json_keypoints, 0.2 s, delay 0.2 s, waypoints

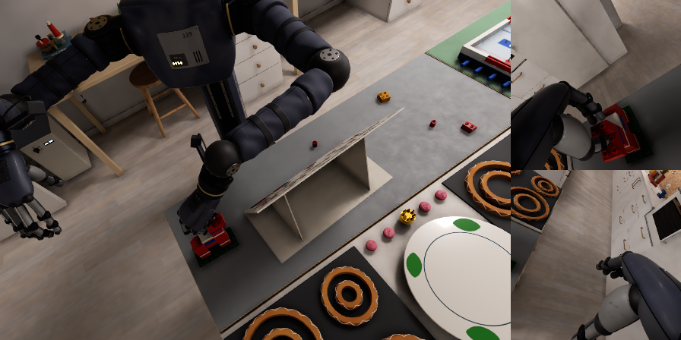R 610 -226 334, 0 0 -100, 97 25 0, 96, tips 15 -12 123, 21 106 124, 4 106 125, -13 107 122, -28 104 102. L 605 39 164, -1 -1 -100, -52 85 0, 21, tips 15 -26 125, 24 -62 126, 7 -63 125, -10 -43 56, -22 -42 51. Base. Camera 893 267 796, -55 -12 -83, 4 98 -17
{"right": {"points": [610.2, -226.0, 454.3, 553.8, -241.1, 334.5, 666.0, -211.6, 334.1], "thumb": [15.0, -12.0, 123.1], "index": [21.1, 105.6, 124.2], "middle": [4.0, 106.3, 125.3], "ring": [-12.5, 106.7, 121.6], "little": [-28.2, 104.4, 102.2]}, "left": {"points": [606.4, 40.3, 283.5, 594.3, 56.5, 163.4, 615.8, 21.3, 163.6], "thumb": [14.6, -26.1, 124.8], "index": [24.2, -61.7, 125.8], "middle": [6.6, -63.1, 125.4], "ring": [-10.4, -42.7, 55.9], "little": [-22.2, -41.7, 50.9]}, "base": [0.0, 0.0, 0.000]}

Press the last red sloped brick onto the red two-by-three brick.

{"right": {"points": [610.1, -226.2, 454.4, 553.8, -241.2, 334.5, 666.0, -211.8, 334.2]}, "left": {"points": [579.0, 73.6, 318.2, 559.9, 104.1, 198.1, 597.0, 41.8, 198.3], "thumb": [14.6, -13.2, 124.9], "index": [24.2, -80.8, 125.9], "middle": [6.6, -80.1, 125.4], "ring": [-10.3, -40.2, 64.9], "little": [-20.9, -38.6, 58.5]}, "base": [0.1, 0.0, 0.000]}
